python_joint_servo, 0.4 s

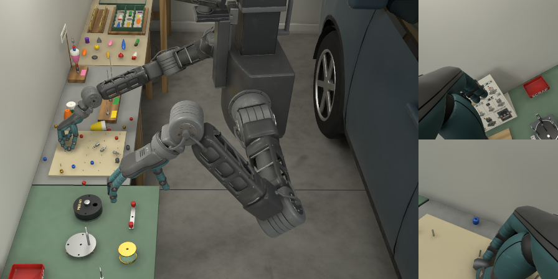R joints 38 38 -49 68 61 -36 24, 660 -250 25, 1 41 -91, 100 -3 0, 3, tips 16 34 125, 16 61 125, 6 44 73, -10 40 65. L joints -10 84 60 105 89 -104 10, 382 529 552, 0 0 -100, -100 0 0, 96, tips 15 12 123, 21 -106 124, 4 -106 125, -13 -107 122. Torso joints 461. Base. Camera 375 1339 1389, -14 -75 -65, -99 15 4
right.servo_j([0.665, 0.658, -0.853, 1.187, 1.070, -0.636, 0.425])
right.gripper.move(0.003)
right.move_thumb(0.016, 0.034, 0.125)
right.move_index(0.016, 0.061, 0.125)
right.move_middle(0.006, 0.044, 0.073)
right.move_ring(-0.010, 0.040, 0.065)
left.servo_j([-0.173, 1.468, 1.048, 1.832, 1.561, -1.807, 0.176])
left.gripper.move(0.096)
left.move_thumb(0.015, 0.012, 0.123)
left.move_index(0.021, -0.106, 0.124)
left.move_middle(0.004, -0.106, 0.125)
left.move_ring(-0.013, -0.107, 0.122)
torso.move(0.461)
base.move(0.000, 0.000, 0.000)

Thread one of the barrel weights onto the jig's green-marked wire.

right.servo_j([0.678, 0.726, -0.882, 1.280, 1.014, -0.655, 0.504])
right.gripper.move(0.000)
right.move_thumb(0.016, 0.041, 0.123)
right.move_index(0.016, 0.056, 0.123)
right.move_middle(0.006, 0.044, 0.069)
right.move_ring(-0.010, 0.040, 0.061)
